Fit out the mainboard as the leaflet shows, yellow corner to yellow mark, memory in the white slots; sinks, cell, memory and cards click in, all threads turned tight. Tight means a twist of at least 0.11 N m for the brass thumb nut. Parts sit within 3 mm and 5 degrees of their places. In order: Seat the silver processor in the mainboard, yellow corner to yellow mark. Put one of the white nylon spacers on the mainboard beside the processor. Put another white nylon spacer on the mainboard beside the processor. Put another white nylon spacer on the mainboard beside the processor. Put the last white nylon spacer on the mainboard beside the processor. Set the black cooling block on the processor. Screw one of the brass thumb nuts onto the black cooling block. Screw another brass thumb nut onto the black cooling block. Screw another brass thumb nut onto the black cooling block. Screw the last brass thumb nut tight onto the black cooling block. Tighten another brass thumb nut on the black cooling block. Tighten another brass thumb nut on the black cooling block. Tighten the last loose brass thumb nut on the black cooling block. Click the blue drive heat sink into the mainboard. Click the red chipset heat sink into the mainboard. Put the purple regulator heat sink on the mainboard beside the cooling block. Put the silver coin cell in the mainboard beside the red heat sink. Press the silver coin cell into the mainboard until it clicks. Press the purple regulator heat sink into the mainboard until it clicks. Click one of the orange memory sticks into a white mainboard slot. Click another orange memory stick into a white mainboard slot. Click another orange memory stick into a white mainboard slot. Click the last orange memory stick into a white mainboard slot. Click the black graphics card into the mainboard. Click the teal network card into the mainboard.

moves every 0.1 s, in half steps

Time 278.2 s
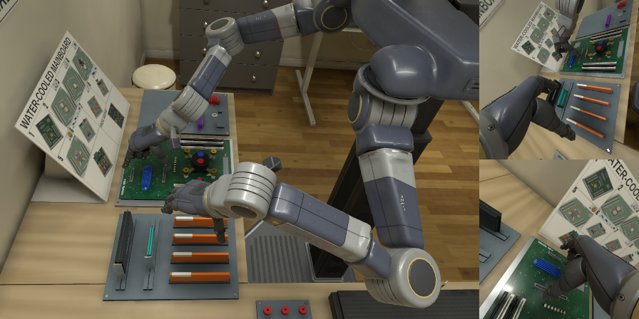C546 R455690419499600500400499496070t515489623i516603625m506543577r490540566l478539559e501634497 L496659357500600500576500435096t515512623i521394624m504394625r487393622l472396602e582638322

hold
hold
hold
R506492512t500508501i499497501
R513486528t500516501i499488501
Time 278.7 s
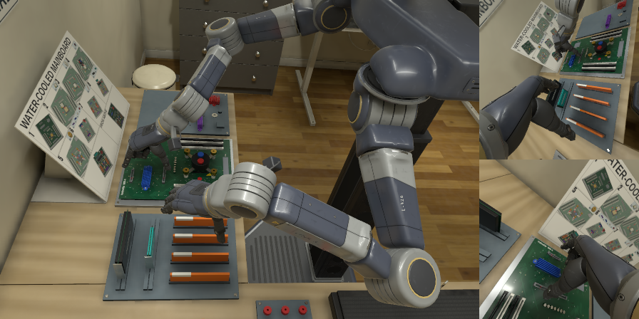C546 R455690419499600500400499496068t515490623i515603625m506543575r490540566l478539559e501634498 L496659357500600500576500435096t515512623i521394624m504394625r487393622l472396602e582638322

R524490559t501515501i500488501e510500558
R537496587t500513500i500489500e521506585
R543498601t500512500i500490500e533512597
R543500603t500507500i500489500e541510597
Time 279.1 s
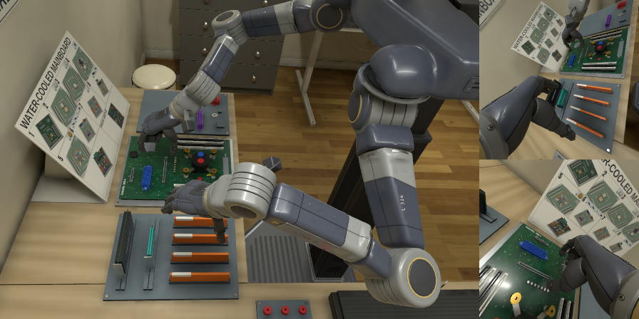C546 R462688436499600499400499496041t515509624i515587626m506543575r490540566l478539559e506635515 L496659357500600500576500435096t515512623i521394624m504394625r487393622l472396602e583638322

R541498601t500505500i500492500e547504595
R543500601t500508500m500500499e555500592
R543500601t500501500m499500500e563494590
R543500601t501506500i501491499m500500499e571488588
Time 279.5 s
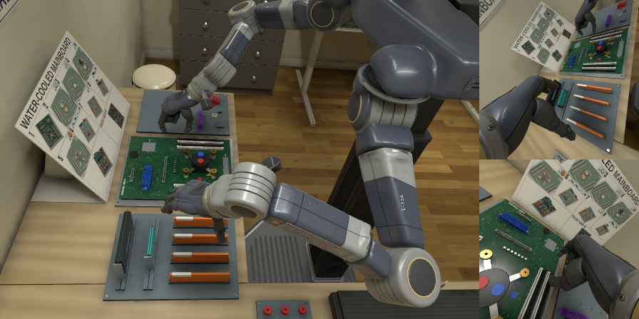C546 R471688458498600499400498496030t515517624i515579626m506544574r490540566l478539559e518635537 L496659357500600500576500435096t515512623i521394624m504394625r487393622l472396602e582638322

R541498601t500498500i500499500m500500501
R541498601m500500501
R541500601502500498500e592466575
R543500601e596456567
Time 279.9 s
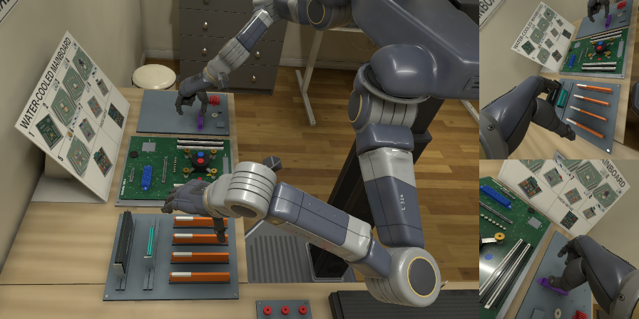C546 R480688480499600500400499496030t515515624i515578626m506543575r490540566l478539559e538630555 L496659357500600500576500435096t515512623i521394624m504394625r487393622l472396602e582638322

R543500601m500500499e604450559
R543500601e609444549
R541498601
R541500599
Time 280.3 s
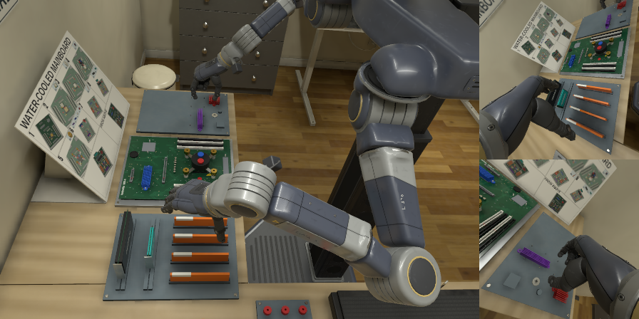C546 R489688502499600500400499496031t515515624i515578626m506543574r490540566l478539559e562618565 L496659357500600500576500435096t515512623i521394624m504394625r487393622l472396602e582638322

R537504589
R530510573500500498500
R519526543
R508536516
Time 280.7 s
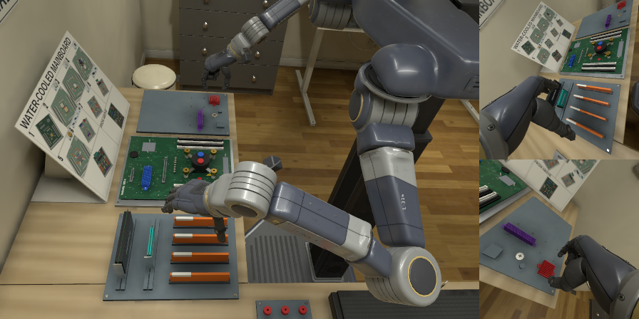C546 R496691518500600500400500496031t515515624i515578626m506543574r490540566l478539559e577610567 L496659357500600500576500435096t515512623i521394624m504394625r487393622l472396602e582638322

R502534502
R500524498
R502512500
hold
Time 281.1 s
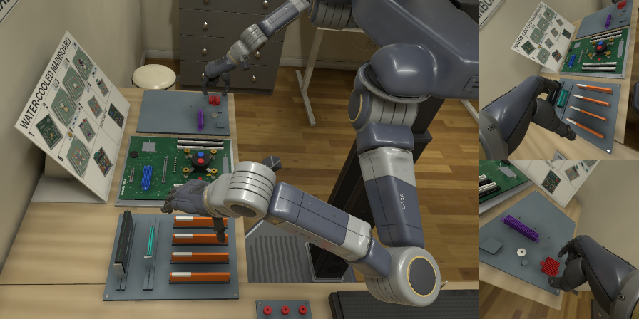C546 R496697518500600500400500496031t515515624i515578626m506543574r490540566l478539559e577615566 L496659357500600500576500435096t515512623i521394624m504394625r487393622l472396602e582638322

hold
hold
hold
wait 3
R502512498
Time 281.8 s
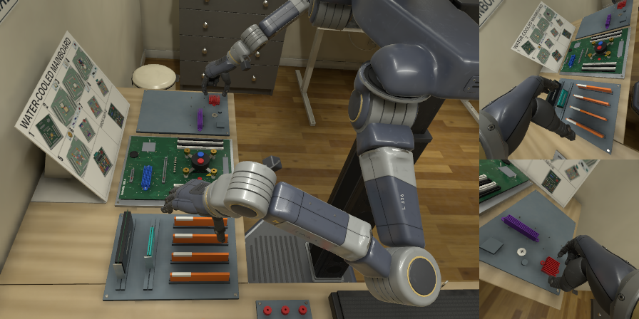C546 R496697518500600500400500496031t515515624i515578626m506543574r490540566l478539559e578615566 L496659357500600500576500435096t515512623i521394624m504394625r487393622l472396602e582638322

R502524498e500522496
R500524500e498520496
R500520502e498516496
R502512500500500502500e502510498
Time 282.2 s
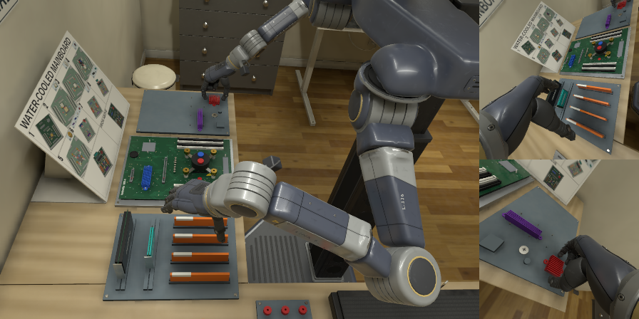C546 R495702518500600500400500496031t515515624i515578626m506543574r490540566l478539559e577619565 L496659357500600500576500435096t515512623i521394624m504394625r487393622l472396602e582638322

Re502502500
hold
hold
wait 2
Rt500505500i500494500
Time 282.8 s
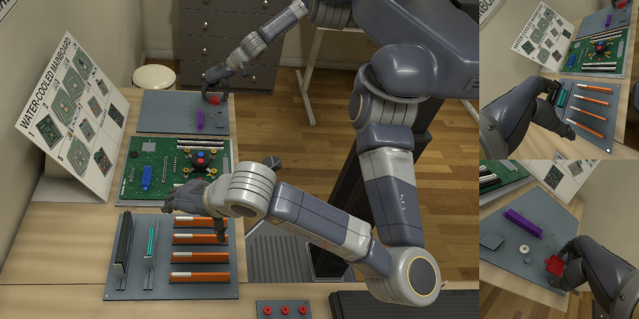C546 R496703518499600500400499496031t515515624i515578626m506543574r490540566l478539559e578619565 L496659357500600500576500435096t515512623i521394624m504394625r487393622l472396602e582638322

hold
Rt500505500i500494500
Rt500504500i500493500
Rt500504500i500493500
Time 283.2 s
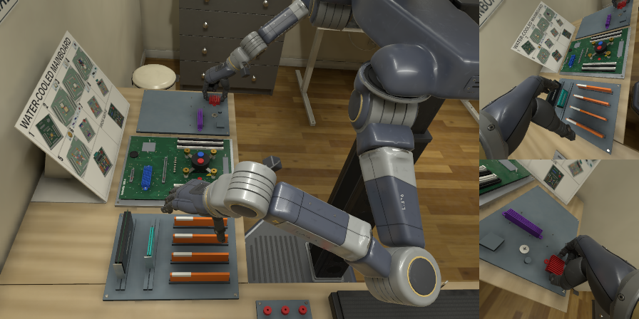C546 R496703518499600500400499496022t515520625i515571626m506543574r490540566l478539559e578619565 L496659357500600500576500435096t515512623i521394624m504394625r487393622l472396602e582638322

Rt500501500i500497499
Rt501506499i501493498
Rt501512498i502488497m500500497r500500497l500500498
Rt501516496i502486496l501500497
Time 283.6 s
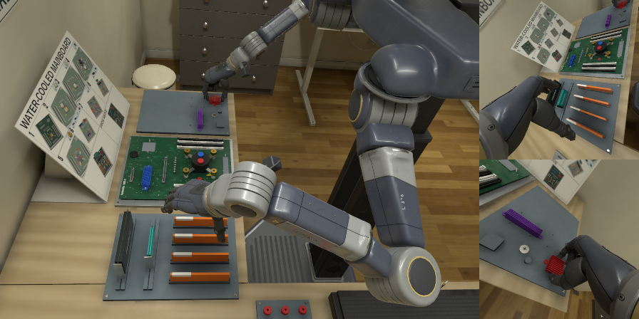C546 R496703518499600500400499496021t515521625i516569625m506543572r490540564l478540558e578619565 L496659357500600500576500435096t515512623i521394624m504394625r487393622l472396602e582638322

Rm500500497r500500497
Ri501485497m500500497r500500497l501501498
Rt501515497i501485496m500500497r500500497l500500498
Rm500500497r500500497l500500498
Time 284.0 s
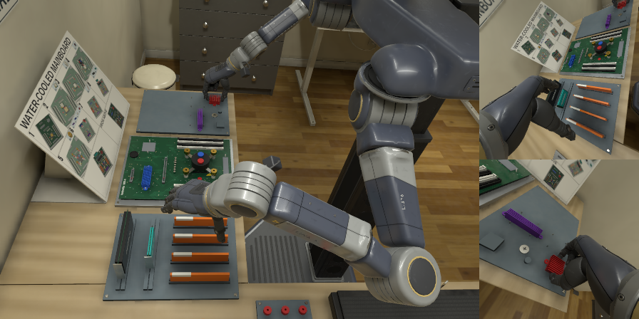C546 R496703518499600500400499496020t515522624i515569625m506543568r490540560l479540555e578619565 L496659357500600500576500435096t515512623i521394624m504394625r487393622l472396602e582638322

hold
Rm500500497r500501497l500501498
R502492500
R502482500t501515497m500500497l500501498
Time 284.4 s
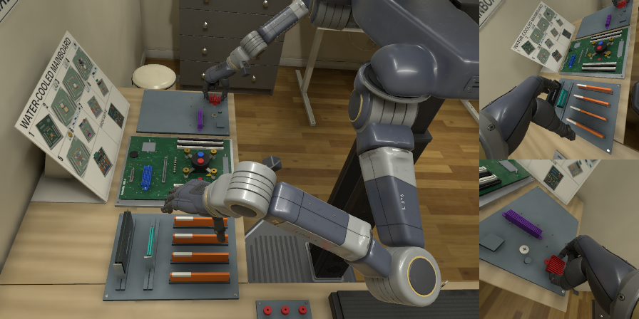C546 R496702518499600500400499496020t515521624i514569625m506543565r490541558l479541553e578619565 L496659357500600500576500435096t515512623i521394624m504394625r487393622l472396602e582638322

R500470498
R498458494m500501498r499501499l500501498
R485462476
R469478451
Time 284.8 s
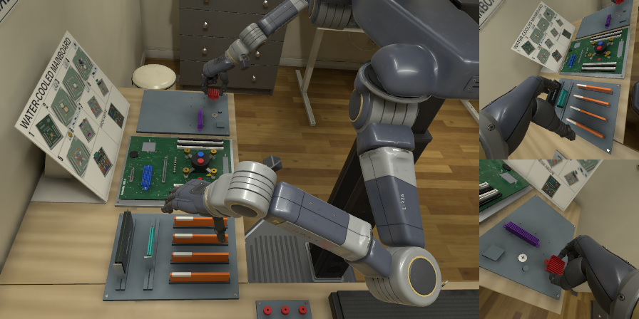C546 R493694514499600500400499496021t515521624i514569625m506544563r490542556l478542551e575614566 L496659357500600500576500435096t515512623i521394624m504394625r487393622l472396602e582638322

R456490431m500501500r500502499
R448496422
R446498420500498500500e399546475
R448498420e399538467
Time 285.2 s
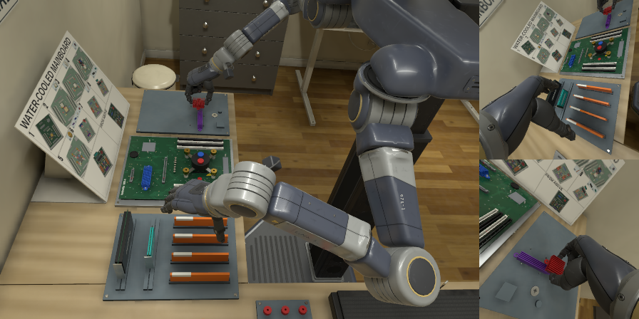C546 R481694497500600500400500495021t515521624i514569625m506545563r490543556l478542550e556625563 L496659357500600500576500435096t515512623i521394624m504394625r487393622l472396602e582638322

R448498420e403536457
R448498418e404532449
R448498418e408526445
R448498420
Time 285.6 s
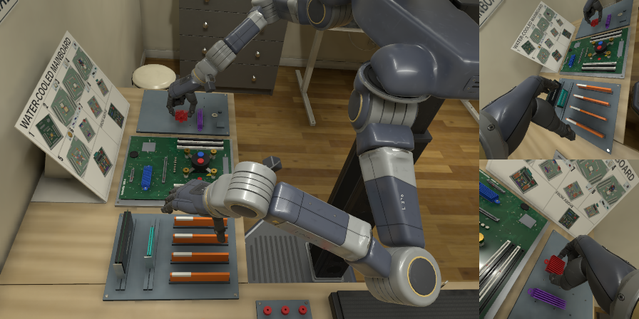C546 R469693479500600500400500495021t515521624i514569625m506545563r490543556l478542550e534632552 L496659357500600500576500435096t515512623i521394624m504394625r487393622l472396602e582638322

R448496420500498500500
R448496420
R448498420500498502500e430502428
R448498420e434496426
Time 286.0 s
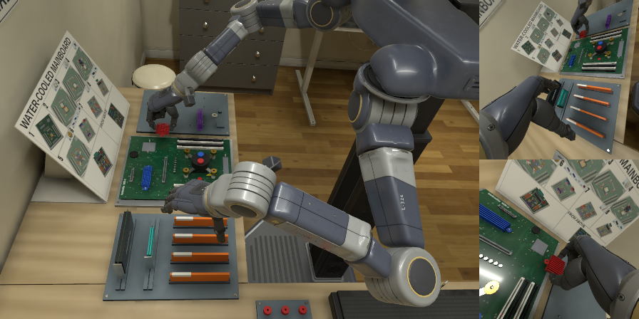C546 R457693461500600500400500494021t515521624i514569625m506545563r490543556l478542550e518634537 L496659357500600500576500435096t515512623i521394624m504394625r487393622l472396602e582638322

R454500427e448498430
R464506443e464500441
R477512465t500515497e481502463
R492514488
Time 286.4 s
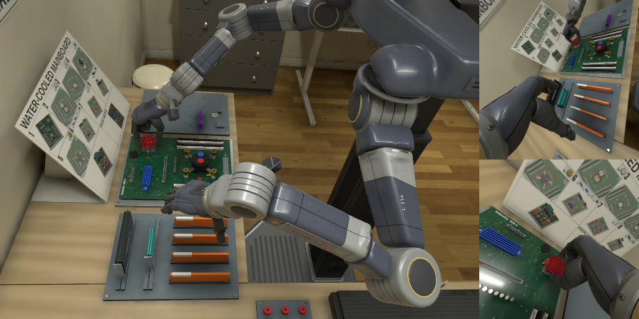C546 R450695449500600500400500494021t515521624i514569625m506545563r490543556l478542550e509634524 L496659357500600500576500435096t515512623i521394624m504394625r487393622l472396602e583638322

R500510500
R502504504
hold
hold
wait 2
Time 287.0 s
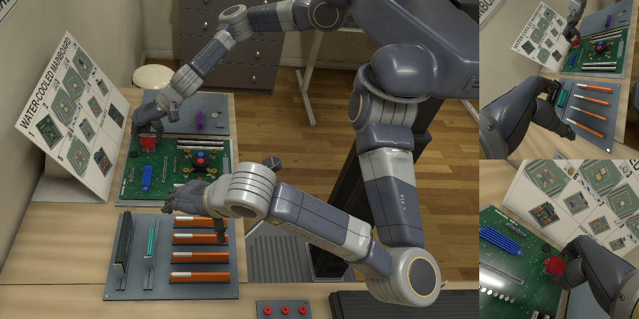C546 R450696450500600500400500494021t515521624i514569625m506545563r490543556l478542550e509635523 L496659357500600500576500435096t515512623i521394624m504394625r487393622l472396602e583638322

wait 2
R502502500498498500500
R502504500
R502504502498498500500
R502504502
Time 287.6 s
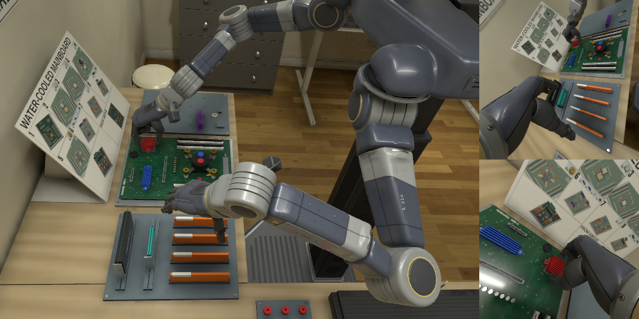C546 R450697449500600499400500492021t515521624i514569625m506545563r490543556l478542550e510635524 L496659357500600500576500435096t515512623i521394624m504394625r487393622l472396602e583638322

R502506502
R500506502
hold
hold
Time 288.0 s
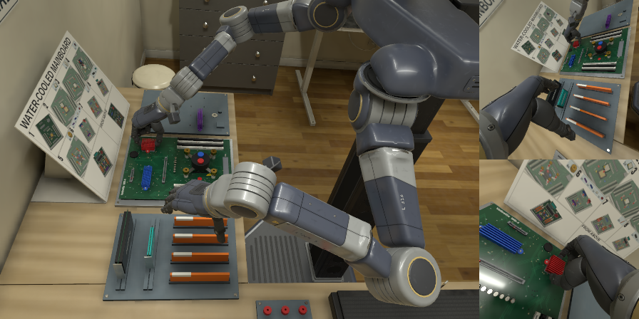C546 R450699450500600499400500492021t515521624i514569625m506545563r490543556l478542550e510636524 L496659357500600500576500435096t515512623i521394624m504394625r487393622l472396602e583638322

hold
R502502502t502530491i505472490m500499501r500499501l501499501
R502504502t505547479i509456477m500499502r500499502l501499502
R502504502t508555469i511449467m500500501r500500501l500500501
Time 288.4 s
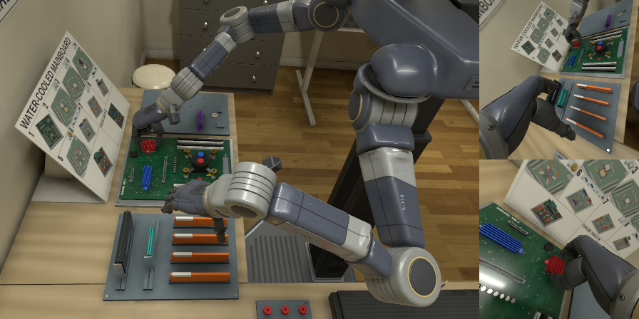C546 R450699450500600499400500492019t514523624i515568625m506544564r490542557l479541552e510636524 L496659357500600500576500435096t515512623i521394624m504394625r487393622l472396602e583638322

R502506500i511449466
R500508500t508554469i512447465m500501499r500501499
R496510502t507551470l500500499
R496514502t507550471m500500499
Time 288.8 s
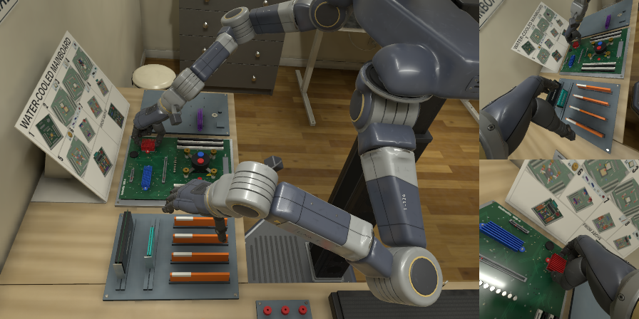C546 R451700450500600499400500492017t514527623i514572624m506545563r490543557l478542551e510637523 L496658357500600500576500435096t515512623i521394624m504394625r487393622l472396602e582638322

R494518502
R494522502t508550470i512444467
R494524502
R494526502
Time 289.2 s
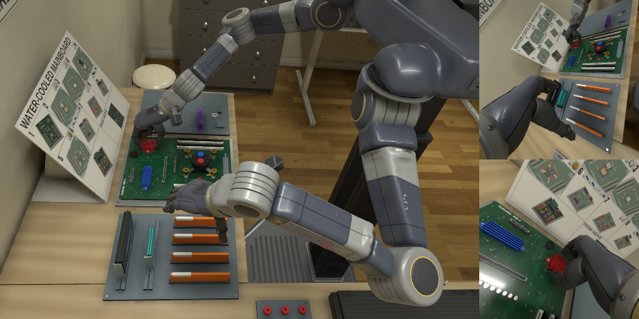C546 R451700450499600499400499492017t514527623i514572624m506545563r490543556l478541551e511637523 L497658357500600500576500435096t515512623i521394624m504394625r487393622l472396602e582638322

R494528502
hold
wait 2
R492520502
R492514502
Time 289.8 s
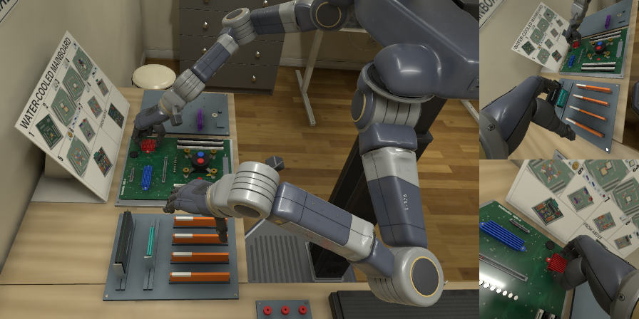C546 R451700450500600499400499492017t514527623i514572623m506545563r490543556l478541551e511638523 L497658357500600500576500435096t515512623i521394624m504394625r487393622l472396602e582638322

R492506500e496494500
R492500500
R492498500
R494496500
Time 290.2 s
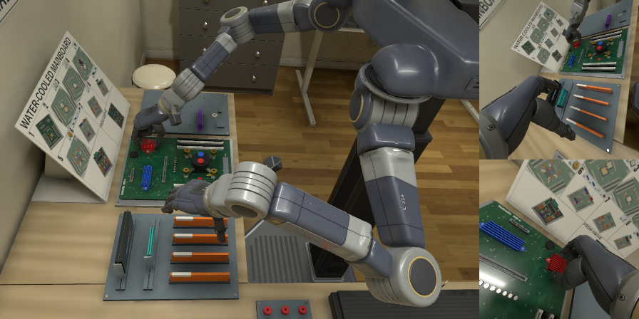C546 R451700450500600499400500492017t514527623i514572624m506545563r490543556l478541551e510637523 L496659357500600500576500435096t515512623i521394624m504394625r487393622l472396602e582638322

hold
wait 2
Rt504529490i506468490
Rt500499500i500499500
R494496498t499499500i498502500
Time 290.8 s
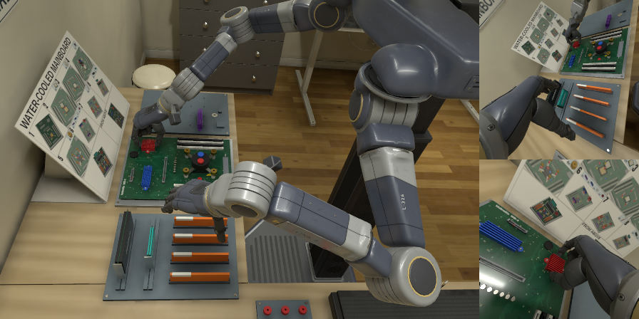C546 R450700450500600499400500493021t515522624i518571624m506545563r490543556l478541551e510636523 L496659357500600500576500435096t515512623i521394624m504394625r487393622l472396602e582638322

Rt498500499i495505499
Rt500500499i498505500
R500498502t500494499i499508500m500499503r500499502l500499501
Rt501492500i500505501m500499507l501497503
